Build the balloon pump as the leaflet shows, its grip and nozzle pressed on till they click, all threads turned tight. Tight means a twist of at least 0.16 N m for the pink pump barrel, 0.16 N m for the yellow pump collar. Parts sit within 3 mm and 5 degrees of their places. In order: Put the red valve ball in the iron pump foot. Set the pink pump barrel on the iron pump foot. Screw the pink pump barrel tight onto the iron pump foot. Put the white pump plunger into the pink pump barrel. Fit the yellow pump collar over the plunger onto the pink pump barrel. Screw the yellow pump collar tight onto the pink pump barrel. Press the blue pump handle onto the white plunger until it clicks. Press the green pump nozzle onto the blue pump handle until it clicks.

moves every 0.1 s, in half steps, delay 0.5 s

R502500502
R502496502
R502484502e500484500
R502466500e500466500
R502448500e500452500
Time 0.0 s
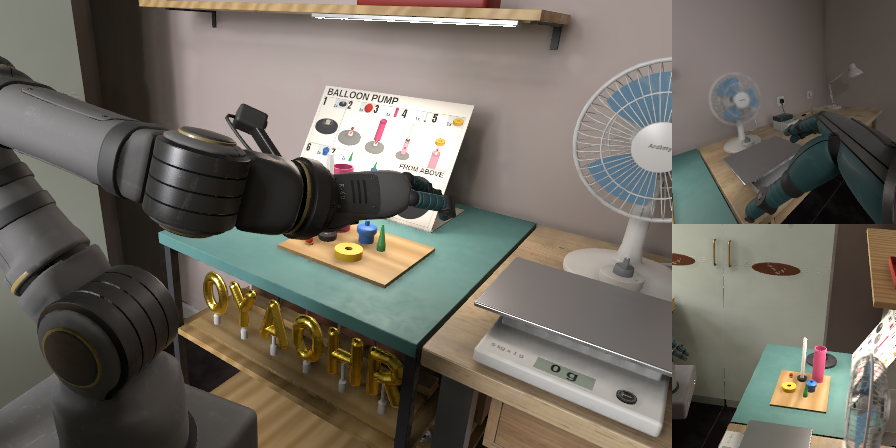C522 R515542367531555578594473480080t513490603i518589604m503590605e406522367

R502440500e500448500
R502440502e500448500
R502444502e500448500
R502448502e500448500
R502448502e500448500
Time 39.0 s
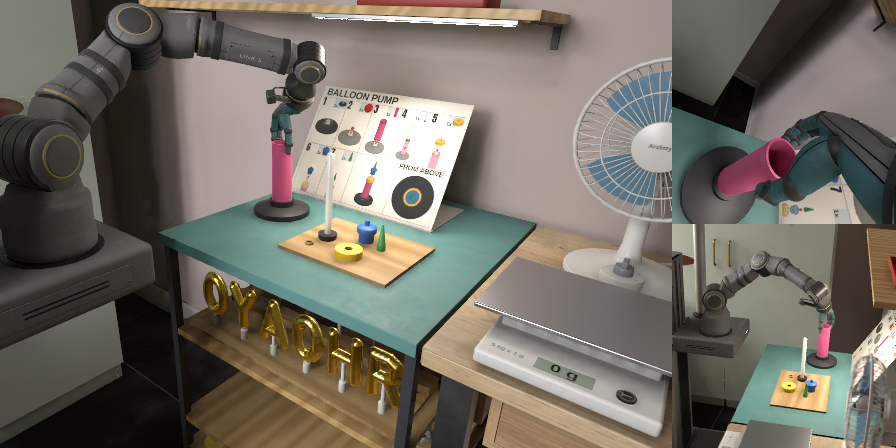C522 R471565523500600500454500589053t513506605i517572605m504572605e413509477

R502500498500506500500t500504500i500501500m499500500
R502500498500508500500t500501500i500499500m500499500
R502500498500508500500t500508499i500494500m500497499
R500498500500514500500t501515497i500489499m500493498
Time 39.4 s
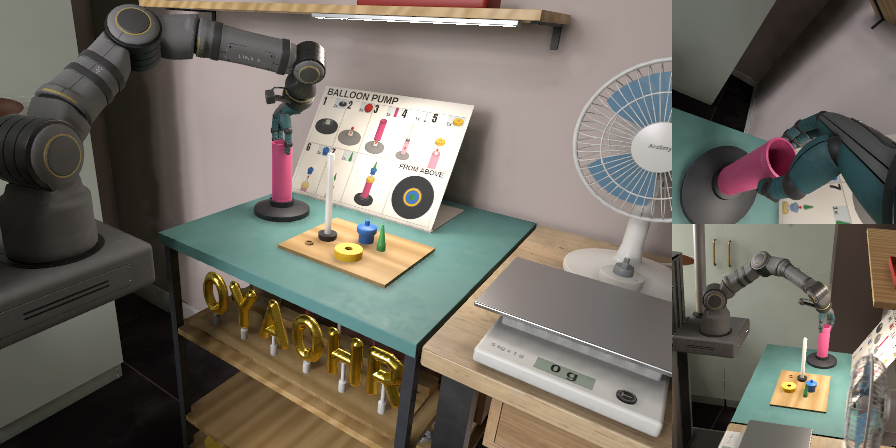C522 R472565523500600500456500590044t513511605i518568605m504567605e412509478

R500498500500524500500t502520496i500486498m500491498
R500500500500544500500
R502500500500568500500t501514498i499491499m500493499
R502500500500592500500i499491499
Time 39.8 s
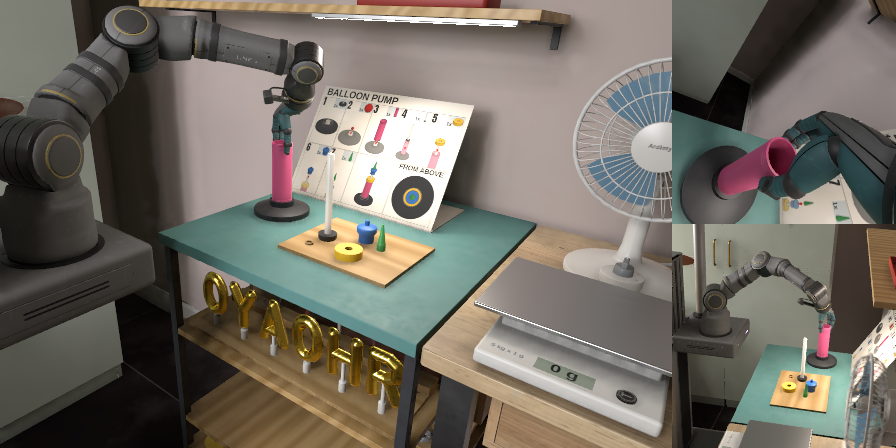C522 R472565523500600500460500592042t513513605i518569605m503566606e411510479

R502500500498614500500
R502502500498628500500
R504502500498634500500t502518497i500490499
R504502500500634500500t502520495i500489498m500493498
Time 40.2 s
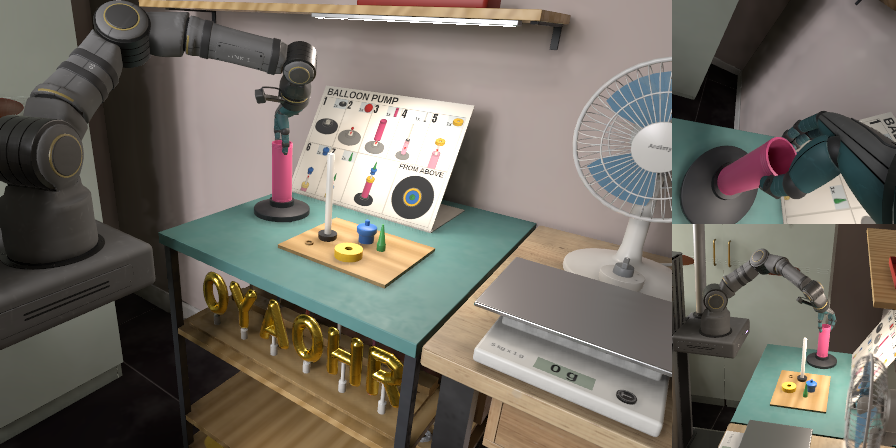C522 R472565523500600500477500597039t513514604i518566605m503565605e407508479

R506502500500634498500t502522495i499488498m500492498
R506502500498634498500
R506502500498636498500t502522495e472608553
R506502500496636500500m501494498e509574536
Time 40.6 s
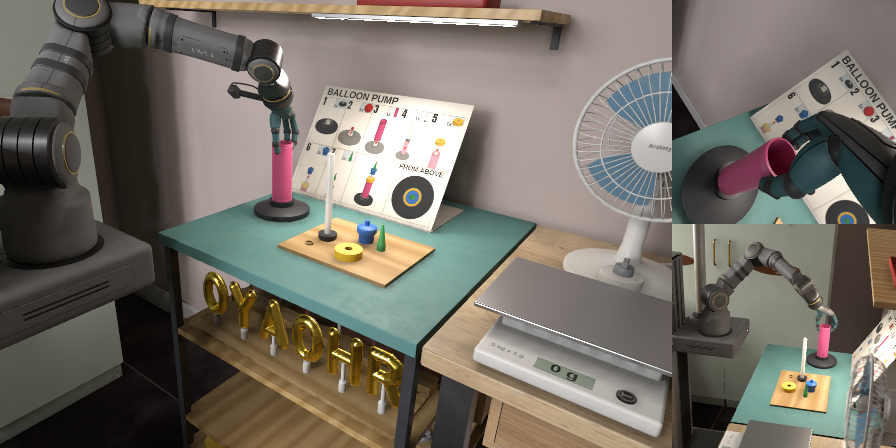C522 R472565523499600499545501589039t513513605i518566605m503564605e391505479

R508502498498636500500e547538526
R508502496496636500500e579520519
R508502496496636498500e609518516
R508502494496632500500e634518507
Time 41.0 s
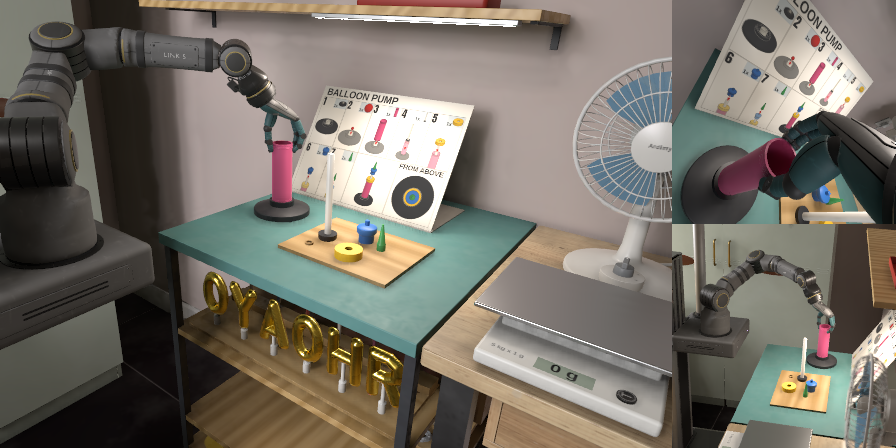C522 R471565523499600500596501529038t513513605i517565605m503563605e375517487

R508500494496620500500e646516494
R508500494498592500500t507523495i500490498e627514485
R506500494498554500500
hold
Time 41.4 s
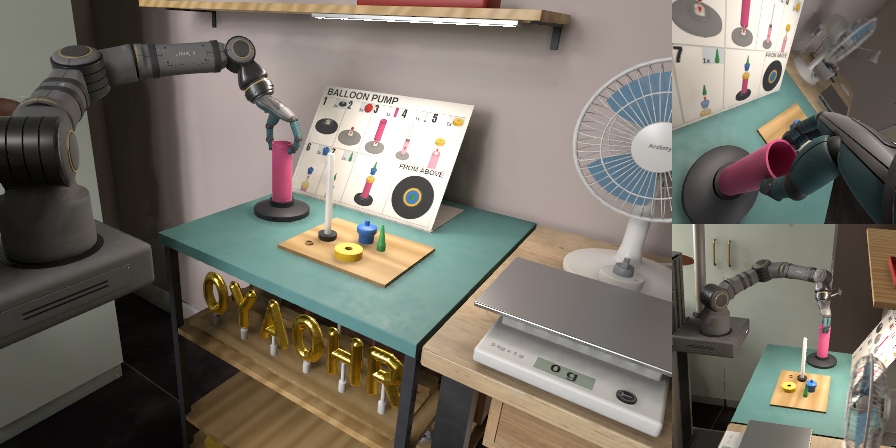C522 R471565523499600501587501450039t510512604i517564605m504563605e380527492

hold
Rt508522495m500493499
hold
R504500498500500500500
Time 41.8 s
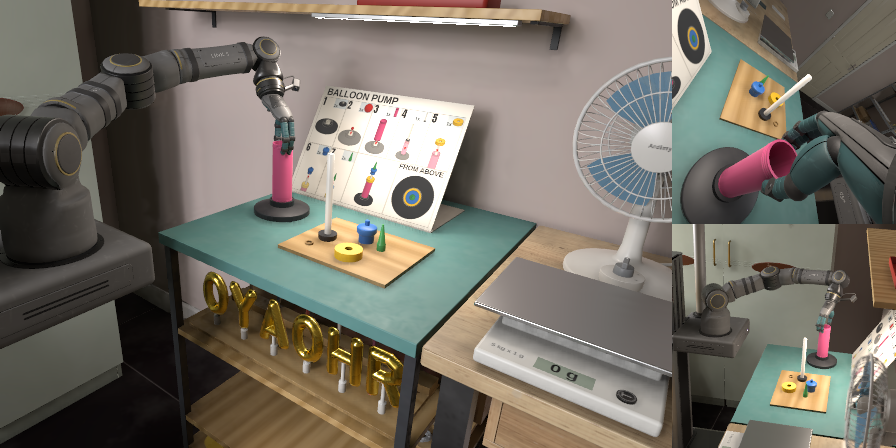C522 R472565523501600501538500407039t509513604i517564605m504564605e401530493

hold
R504500498
hold
Rt505520496i500490498
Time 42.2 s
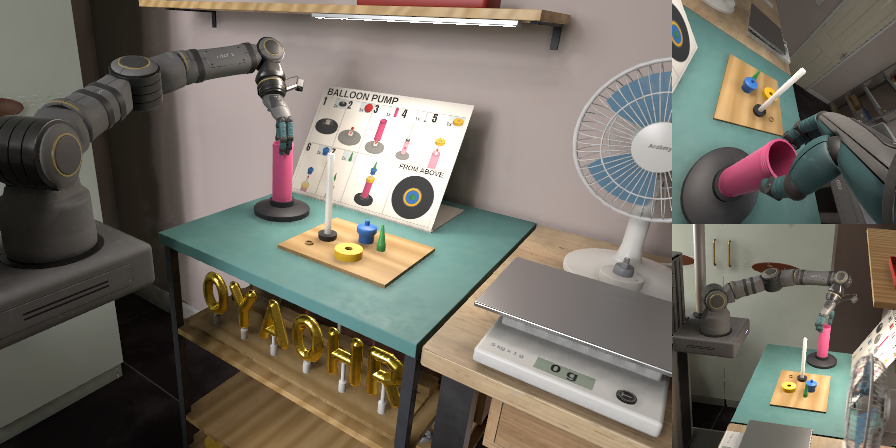C522 R472565523501600500533500406039t511513604i517565605m503564605e405530492

R508500496500498502500t502509499i500495499m500497499
R510500494498494504500t500499500i500501500m500501500
R510500494498482504500t500499500
R508500494498464502500t501499500i500502500m500502500
R504500496500434502500t502500500i500503500m500503500
R502500498500404500500t502499500i500505500m500504500
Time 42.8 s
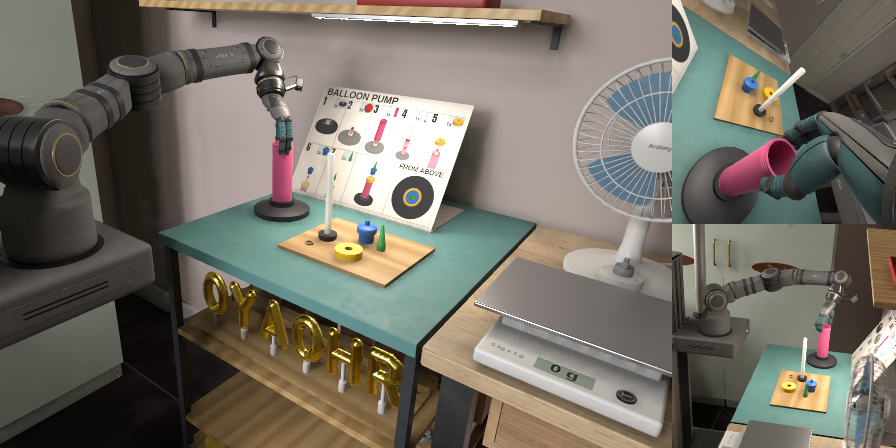C522 R471565523502600501533500406039t512513604i517565605m503564605e405530492

R500500498500382500500t501497500i500505500m500506500
R500500498498372500500
R500500498498368500500
R500502498500368500500
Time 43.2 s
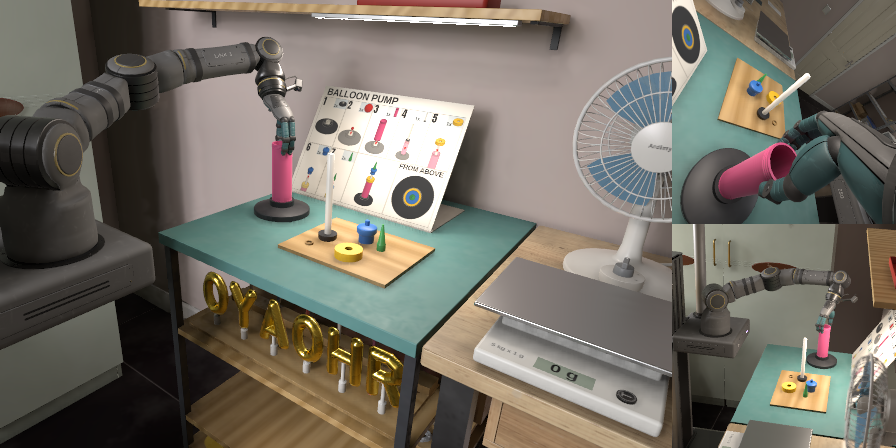C522 R472565523500600500542500409044t511509604i517566605m503565605e402529492

R500504498500368500500t500501500e518374397
R500504498502370500500
R500502500502372498500
R500494502502376498500
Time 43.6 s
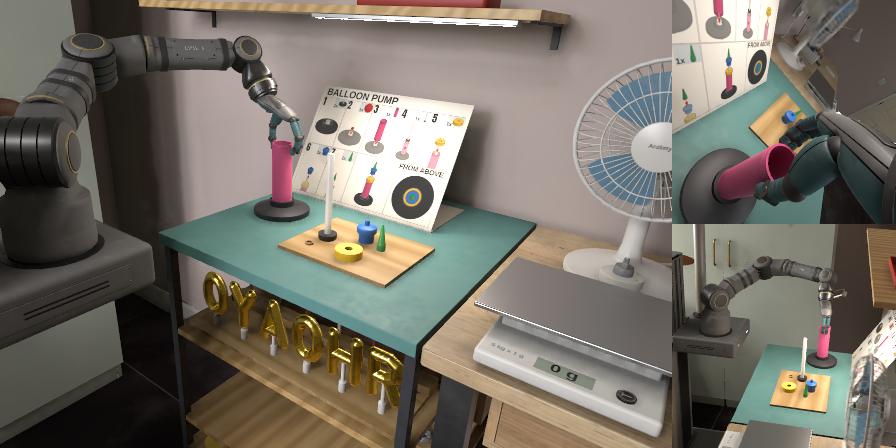C522 R473565523499600501588501452053t513506604i517571605m503571605e383520490

R500488502504378498500e591468430
R500488502504378498500e571500479
R502492502504374500500e559526528
R502496502504372500500e560552562
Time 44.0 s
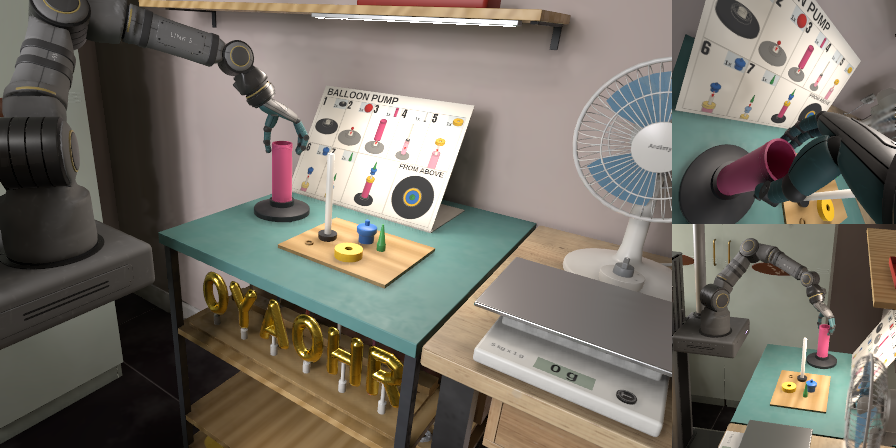C522 R472566522498600499595502530053t513506604i517572605m503572605e384500474

R504498502504374502500e561572578
R504500500504384502500e559590586
R502500498502408502500e547588576
R498502498500444502500
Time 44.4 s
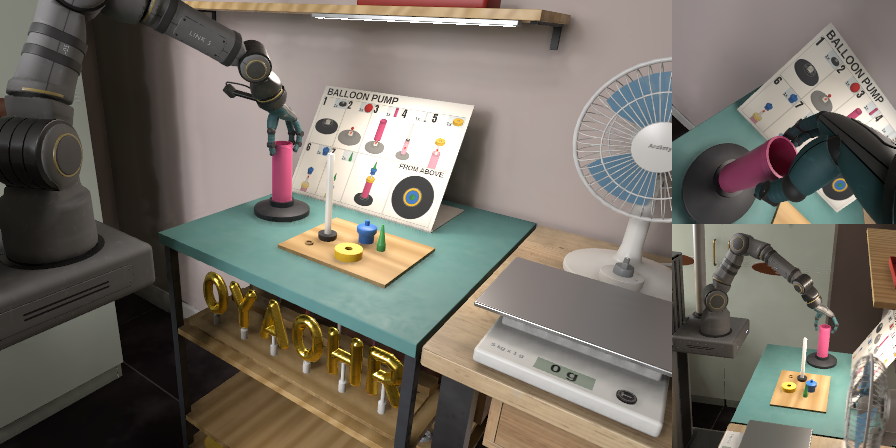C522 R472565522500600498550502587053t513506604i517572605m503572605e399491460

hold
hold
hold
R502500500500500500500
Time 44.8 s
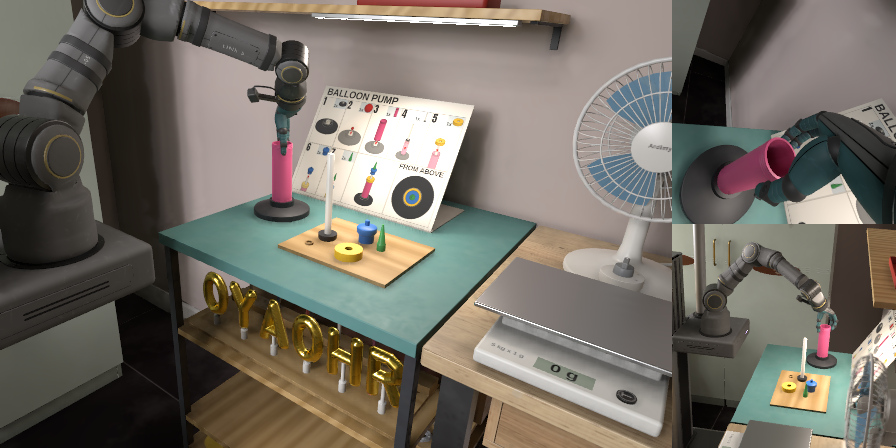C522 R472565523501600500477500597053t513506604i517572605m503572605e409502471

Rt500505500i500494500m501495500
R502500500500502500500e496506506
R500500498500506500500t500505500i500494500m500495500e492506508
R500500498500508500500t500505500i501500500m500495500e490506510
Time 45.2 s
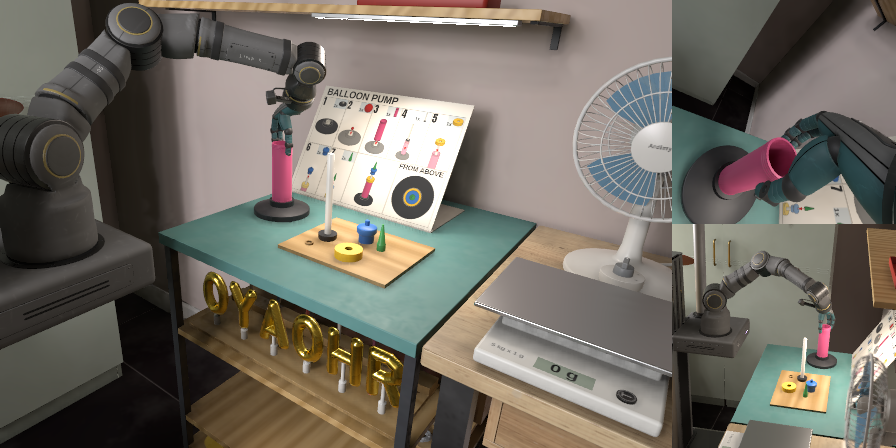C522 R472565523500600500454500589053t513506604i517572605m503572605e413509477

Ri500501500m500495500e492504508
R502498498500506500500t499504500m500499500
R502498498500508500500t500501500i500498500m500498499
R502500498500510500500t500509499i500493500m500496499
R502500500500514500500t501517497i500488499m500492498
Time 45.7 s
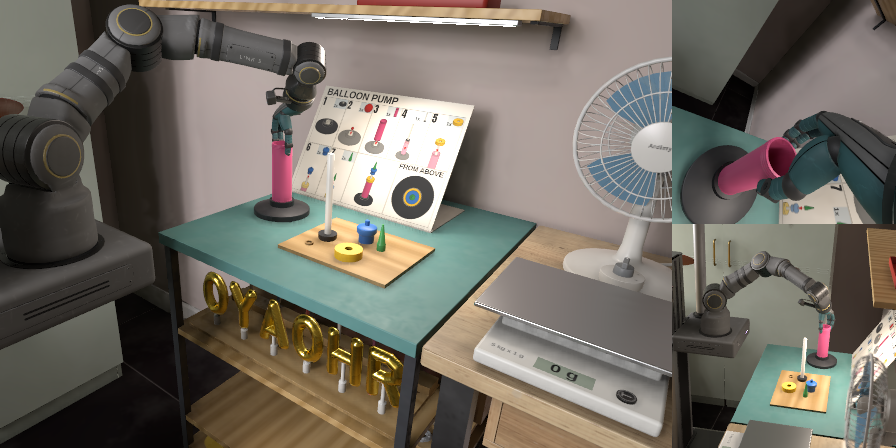C522 R472565523500600500455500589045t513510604i517568605m504567605e412510478

R502500500500522500500t502520496i499486498m500491498
R502500500500540500500t502520496i499486498m500490498
R502500500500566500500t501515498i499490499m500493499
R502500500500590500500t501514498
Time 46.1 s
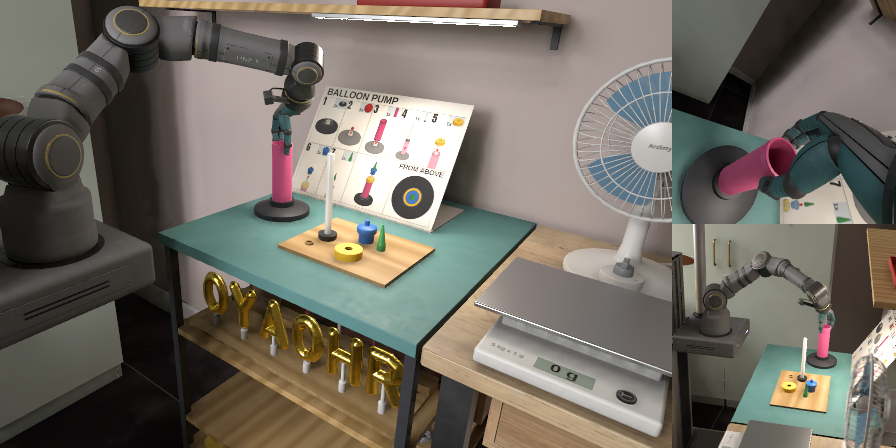C522 R472565523500600500459500591042t513513605i518569605m503567606e411510479

R502500500498612500500t501515497
R504502500498626500500i500491499
R504502500498632500500t501517497
R506502500500634500500t501519496i500490498
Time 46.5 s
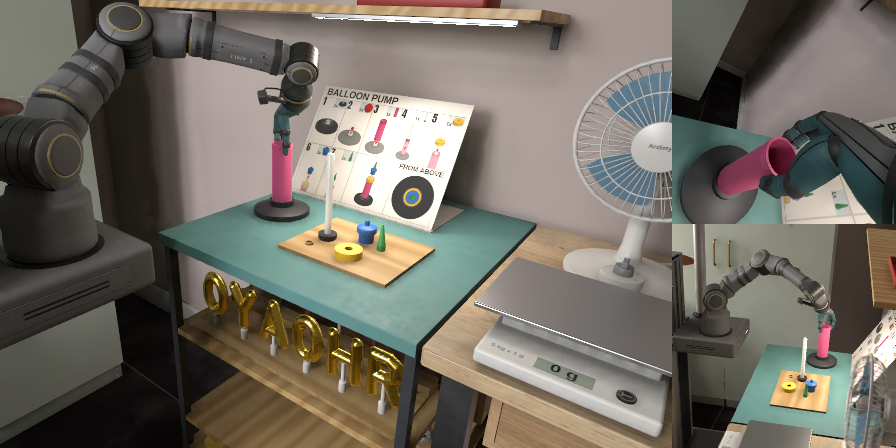C522 R472565523500600500472500596039t513514604i518567605m503565605e407508479

R506502500500634498500t501521495i499488498m500493498
R506502500500636498500t501522495
R506502500498636498500e466612553
R506504498498636500500t502522495e504578538
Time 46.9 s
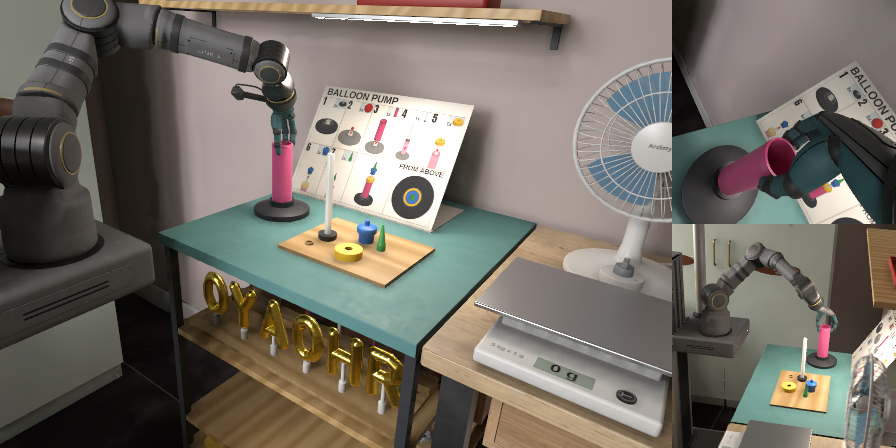C522 R472565523500600499533501594039t513513605i518566605m503564605e392505479

R508504496496636500500e543542526
R508502496496636500500e577520521
R508502496496638500500e607518516
R508502494496632498500e628518509
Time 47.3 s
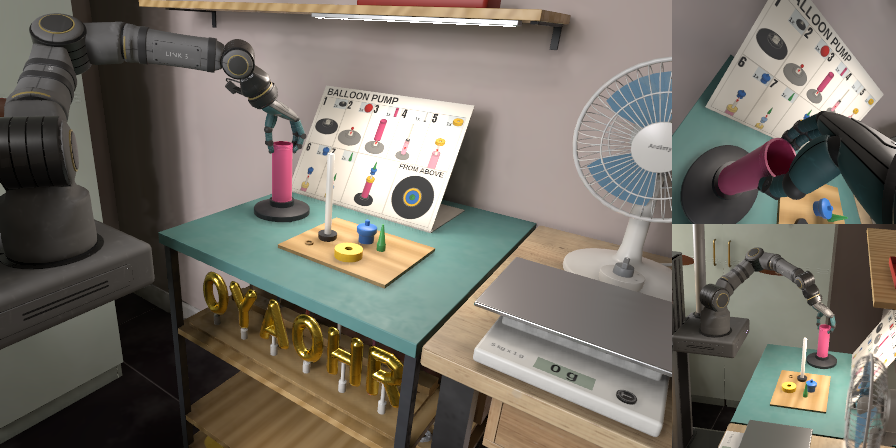C522 R472565523499600500591501541039t513513605i518565605m503563605e375517487

R508500494496622500500t506523496m501495499e646516494
R508500494498596500500
R508500494498558502500
R506500494
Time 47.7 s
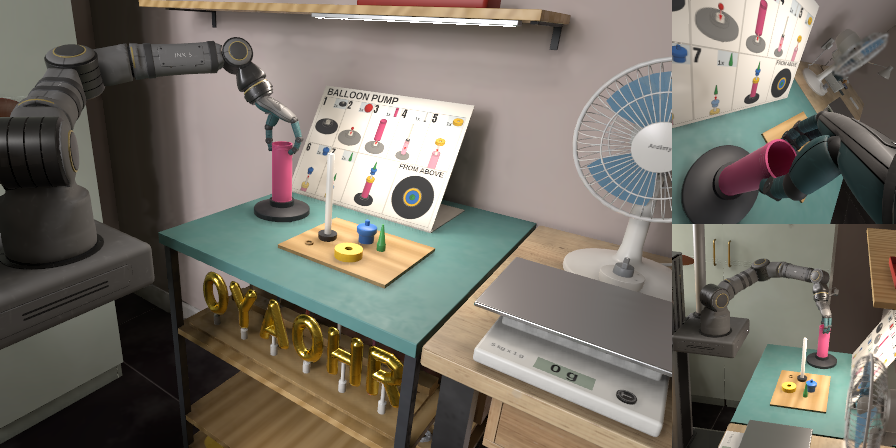C522 R471565523499600501592501462039t511512604i518564605m503563605e379527492

Rt508523495
hold
hold
R504500498500500500500
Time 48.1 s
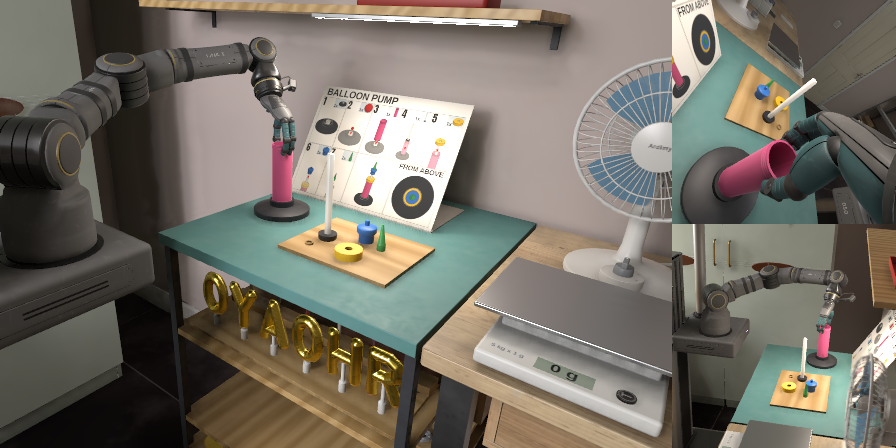C522 R472565523501600500543500410039t510512604i517564605m503563605e401530493

hold
hold
hold
R506500496
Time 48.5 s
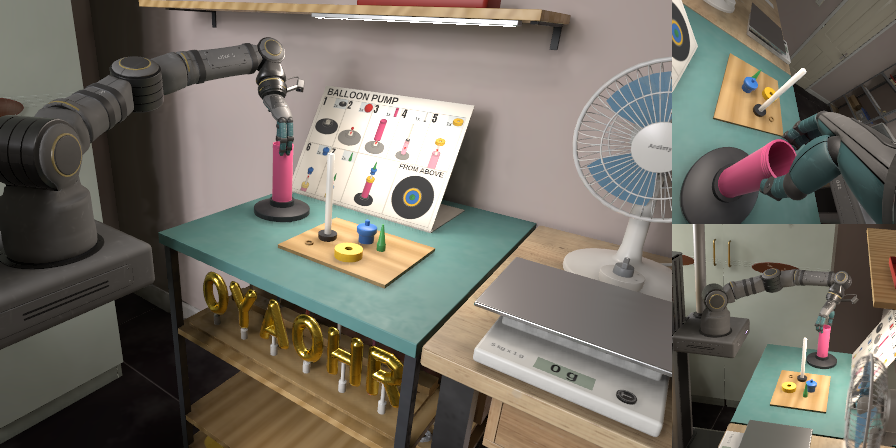C522 R472565523500600500533500406039t511513605i517564605m503564605e406531492

Rt505517497i499491499m500495499
R508500494498496502500t502506500i500497500m500498500
R508500494498492502500t500499500i500501500m500501500
R508500492500478502500t500499500
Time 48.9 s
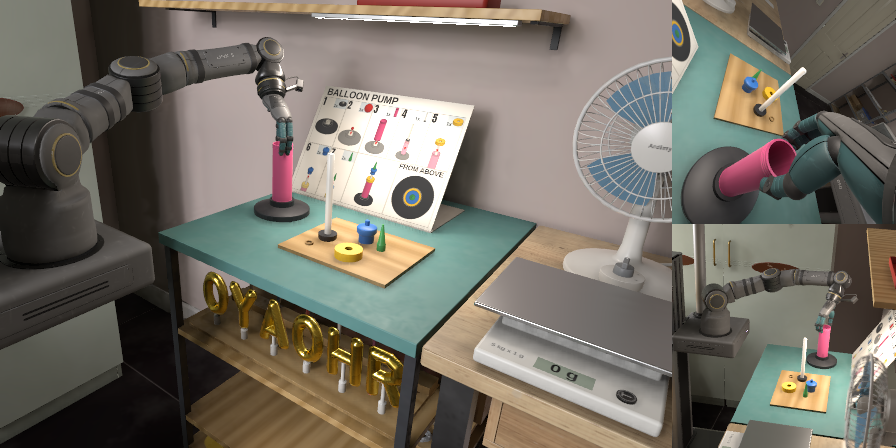C522 R471565523501600501533500406039t512513604i517565605m503564605e405531492

R508502494500458502500t501500500i500503500m500502500
R504502496500424502500t501500500i500503500m500503500
R502500498500396500500t501497500i500506500m500507500
R500500498500378500500t501498500
R500500498498370500500i500503500
R500502498498368500500
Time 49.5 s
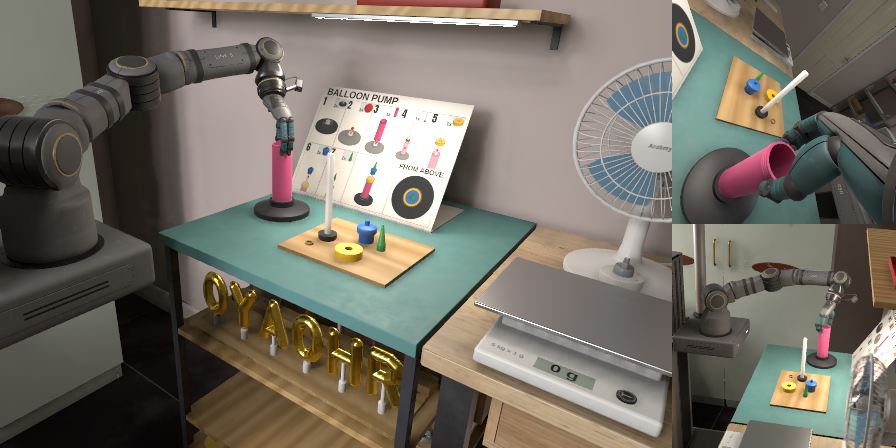C522 R472565523501600500538500407043t510509605i517566605m503565606e403530492

R500502500500368498500
R500502498502370500500t500501500
R500502500502370500500
R500500500502372500500t500501500
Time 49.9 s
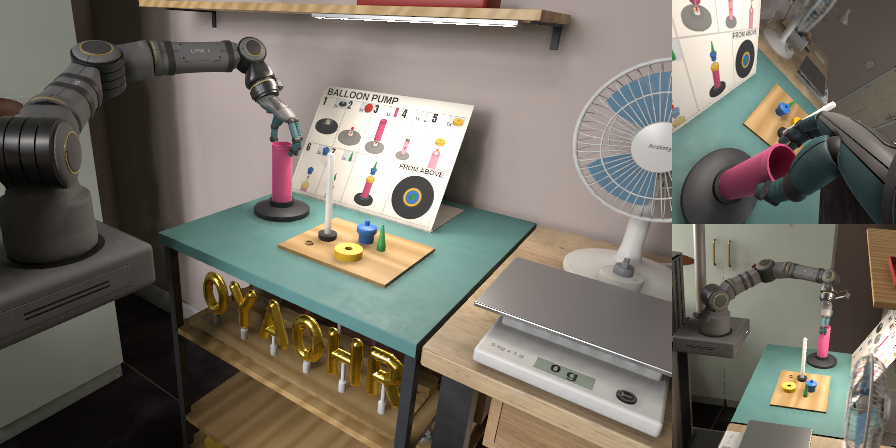C522 R473565523500600501574501433051t512506605i517570605m503569606e386523491

R500494502502376498500
R500488502504378496500e587474437
R500490502504378498500e566506491
R502494502504374500500e559534538
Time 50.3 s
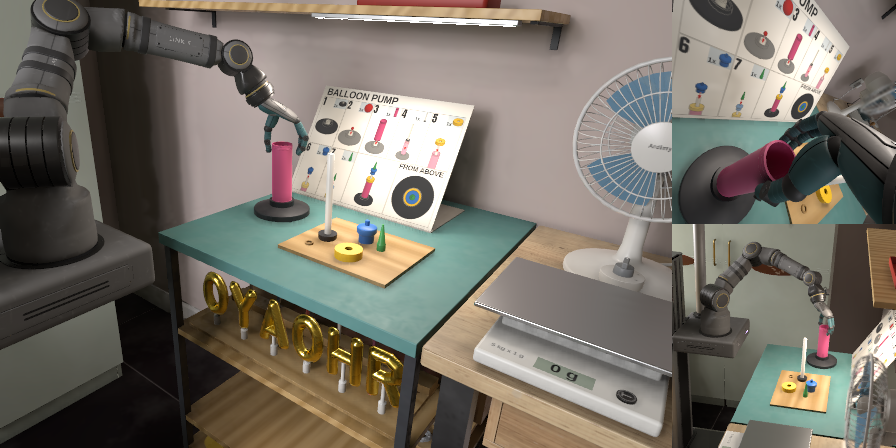C522 R472566523499600500599501516054t513505605i517572605m503572606e380504478

R504496502504370500500e559560568
R504498500504376500500e561578580
R502500498502388502500e557594584
R500500498502418502500e541580566
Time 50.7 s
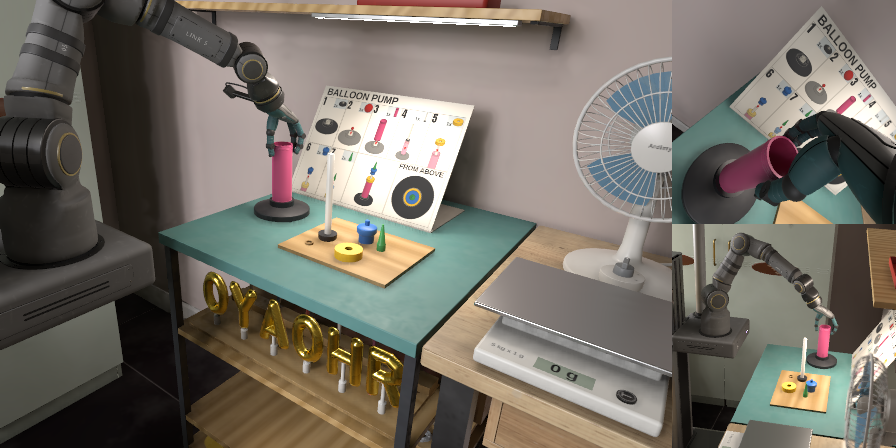C522 R472566522499600498560502580053t513506605i517572605m503572606e397491460

R498502498500454502500
hold
hold
hold
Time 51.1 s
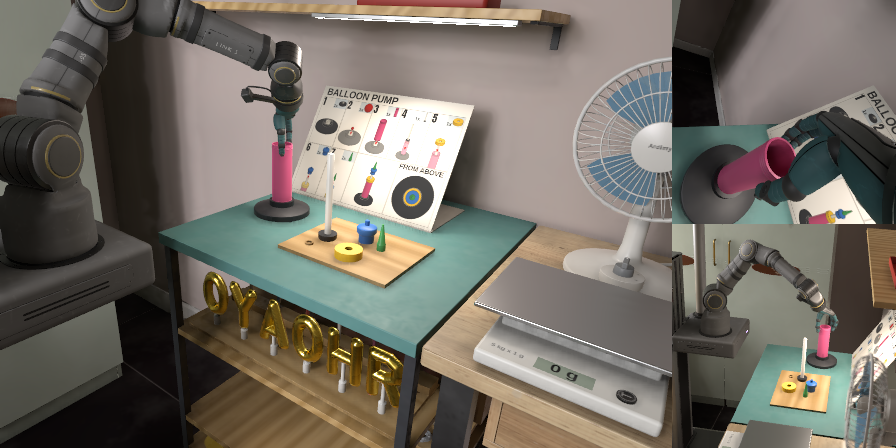C522 R472565523501600500489501599053t513506605i517572605m503572606e407499469

hold
hold
hold
R500500500
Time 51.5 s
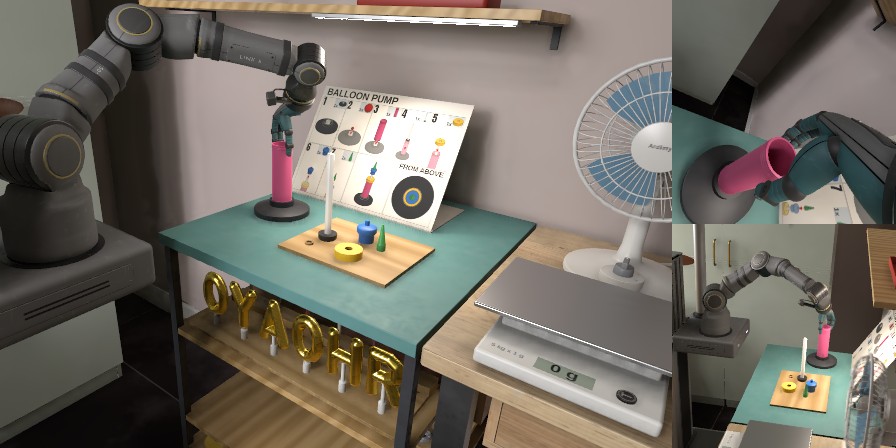C522 R472565523500600500454500589053t513506605i517572605m503572606e413509477

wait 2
R500500500500502500500t500503500i500496500m501496500
R500500500500504500500t500505500i500495500m501495500e492504508
R500498500500506500500i500495500m500495500e490506510
R500498500500508500500t500504500i500495500m500495500e490506510
R502498498500508500500t500504500i501500500m500494500e492504506
R502500498500508500500t500504500i500501500m500497500
R502500498500508500500t500501500i500499500m500499499
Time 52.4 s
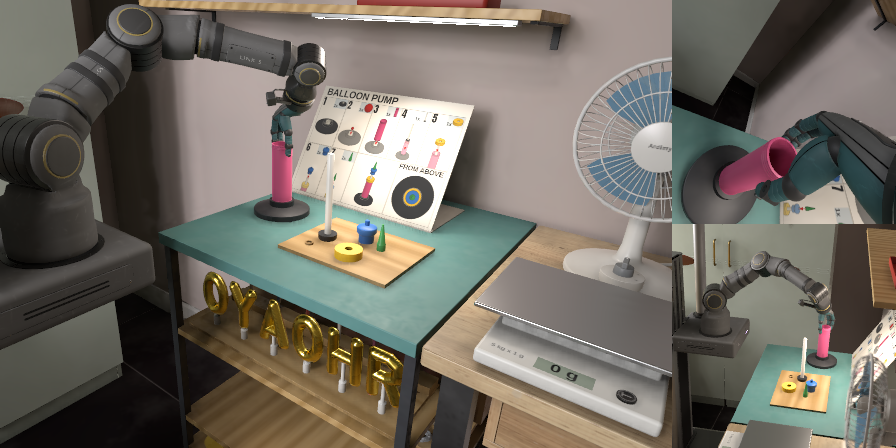C522 R472566523500600500455500589050t513507605i517570605m503570606e413509477

R502500498500510500500t500507499i500493499m500496498
R502500500500518500500t501515497i500487498m500493498
R502500500500532500500t502520496i499485498m500491498
R502498500500556500500
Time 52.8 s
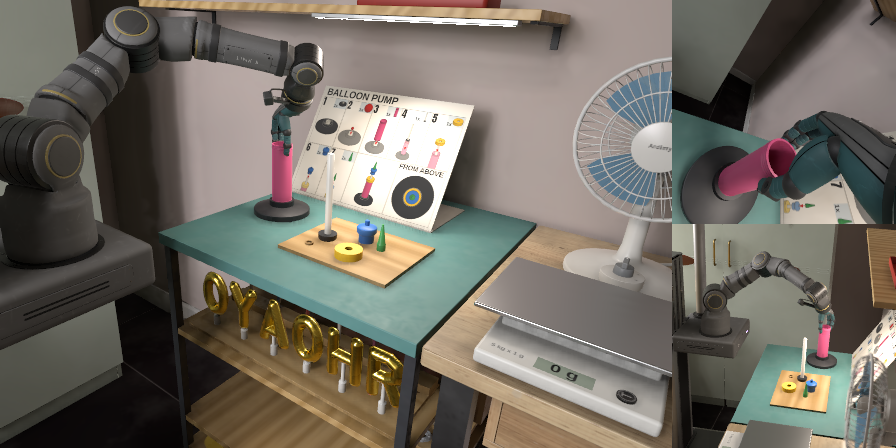C522 R471565523500600500459500591042t513512605i518568605m503566606e411510479

R502500500500580500500t501517497i499487498
R502500500500604500500t501514498i499490499m500494499
R504500500498622500500t500514498
R504502500498630500500
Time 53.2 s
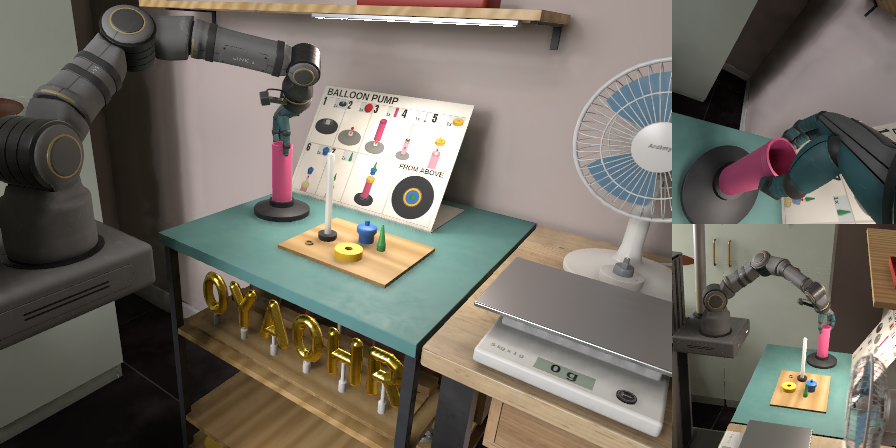C522 R471566523500600500466500594039t513513604i518566605m503565605e409510479

R504502498498634500500t500516497i499489498
R506502498500634498500t501518497i499488498m501494499
R506502498498636498500t501520496i499487498m501493499
R506502498498636498500t501522495i499486497
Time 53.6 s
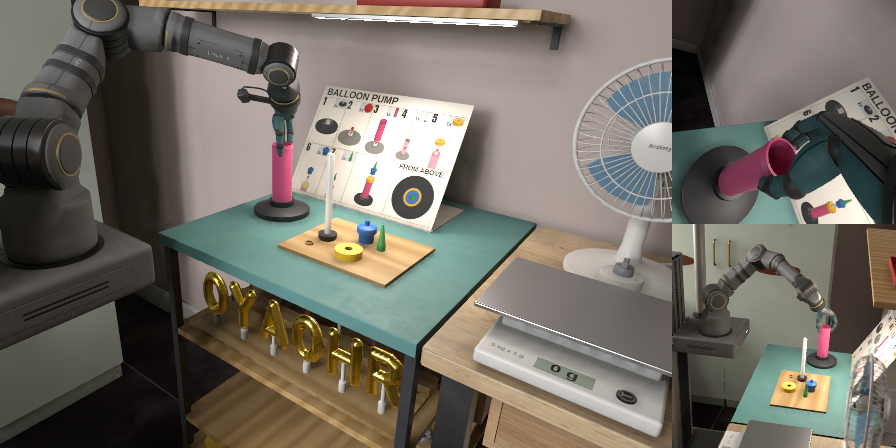C522 R471566523500600500516500599039t513513605i518565605m503564605e398506479

R506502498498636500500e490592544
R506504496498636500500i500487497e529552529
R506502496496636500500e565516519
R506502496496636500500e593518518
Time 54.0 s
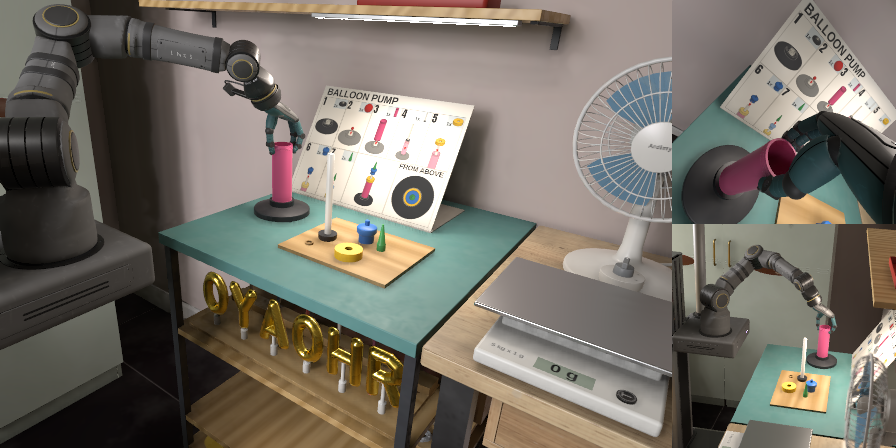C522 R472566523499600500583501556039t514512605i518565605m503563605e379510483

R506502494496636500500e622516511
R506502494496626500500e638516499
R506500494498608500500
R504498492498572500500t506522496i499489498e603506486
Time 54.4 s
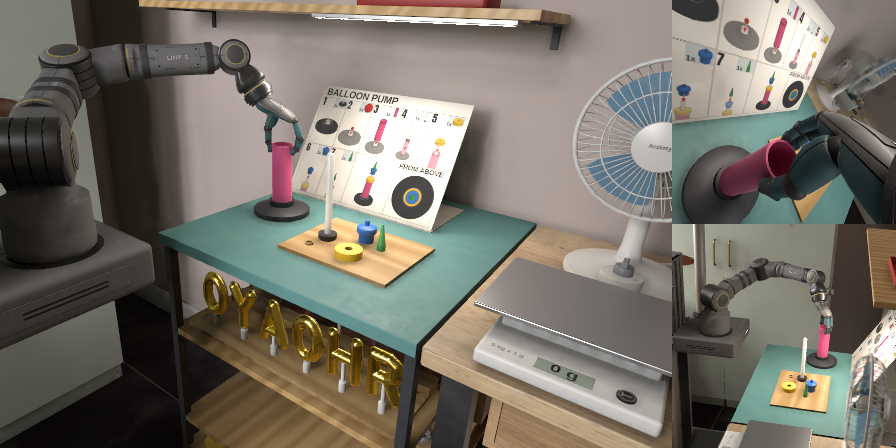C522 R472566523499600501598501479039t512512605i518564605m504563605e375526491

hold
Rt508522496m500493498
hold
R506500494
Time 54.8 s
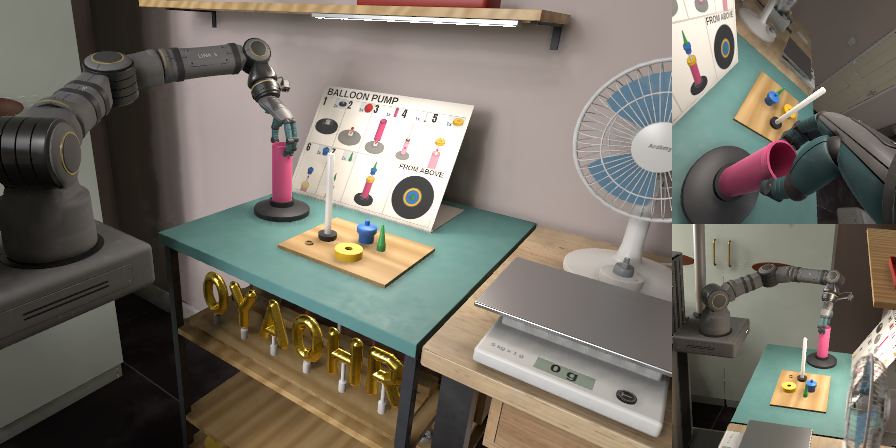C522 R472566523500600500554500416039t510512604i518563605m504563606e393529493

R502500498500500500500t506524495i499489498
hold
hold
hold
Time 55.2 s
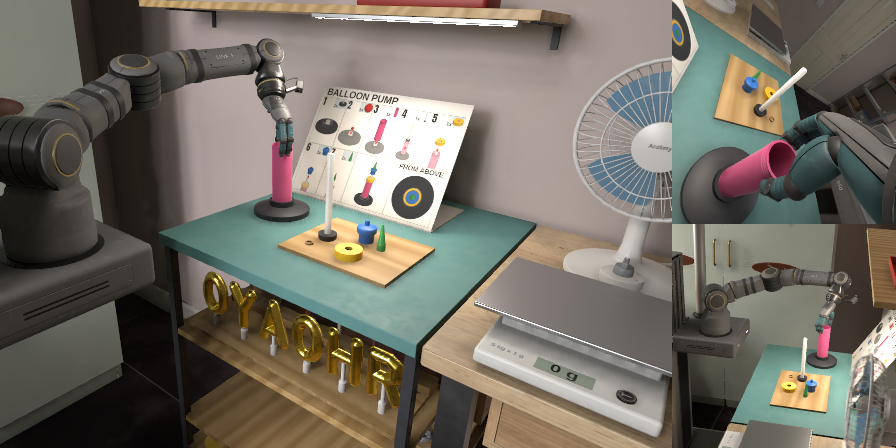C522 R471566523501600500533500406039t511512605i518563605m503563606e405530492

R506500496500498502500t504520496i499490498m500495498
R508500494500492504500t502508499i500496499m500498499
R508500494500478504500t500499500i500501500m501500500
R508500496498458502500t500499500m500501500
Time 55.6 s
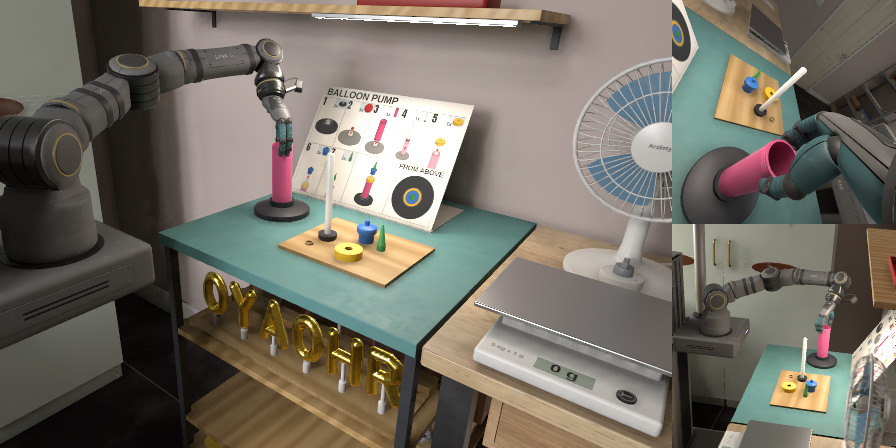C522 R471566523502600500533500406039t513512605i518564605m503563605e404530492

R506500498498426502500t500499500i500502500m500502500
R502500498500396502500t500499500i500503500m500503500
R500500498500376500500t500498500i500505500m500505500
R500500496500370500500t499496500i500506500m500507500
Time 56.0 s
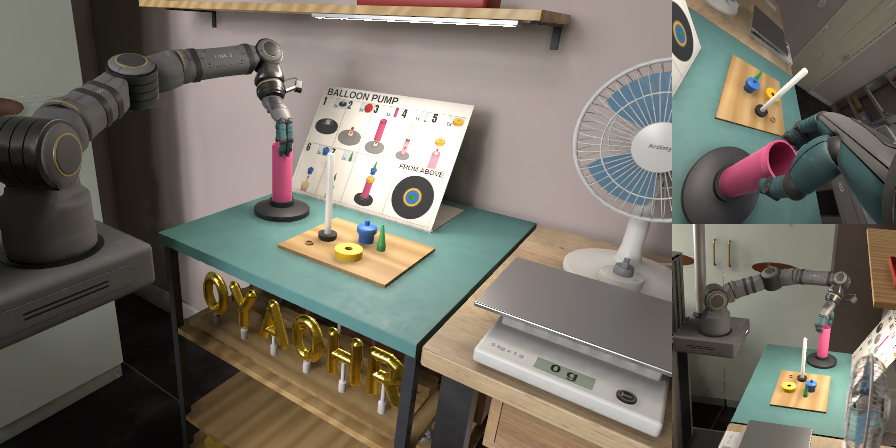C522 R472566523501600501536500407040t513511604i517564605m503563605e404529492

R500500498498368500500t499497500
R500502498498368500500t500499500e492382410
R500504500500368500500t500501500m501501500
R498504500502370500500t500502500
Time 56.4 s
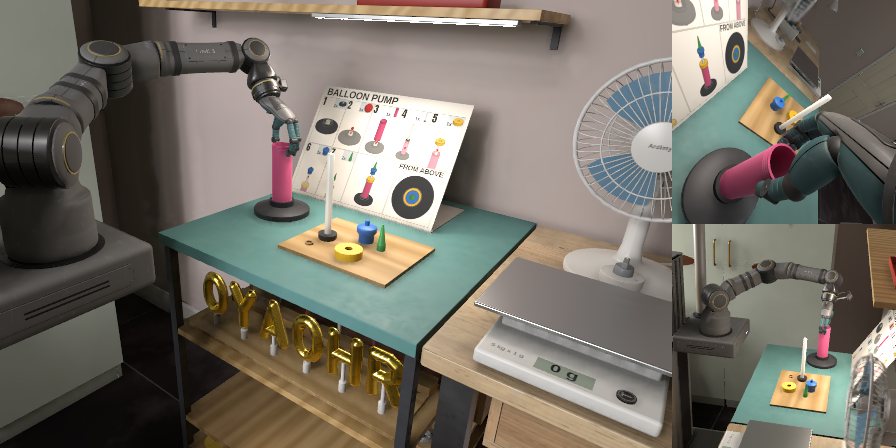C522 R472566523500600501574501433046t513508605i518566605m503566605e391524492

R500500502502374498500
R500492502504380498500
R502488502504384498500e582478441
R502488500504384500500e563506488
